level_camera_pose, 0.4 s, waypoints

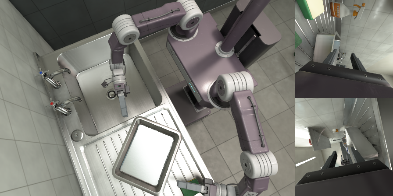R -114 930 190, 19 10 -98, -3 99 10, 54. L 142 931 -127, -98 9 17, -8 -100 6, 54. Camera 1090, 0 96 28, 100 0 0
R472733298519510402497599510054 L535733218402509517492400506054

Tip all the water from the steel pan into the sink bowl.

R472734295517500401499600500054 L536734216401500512500400500054
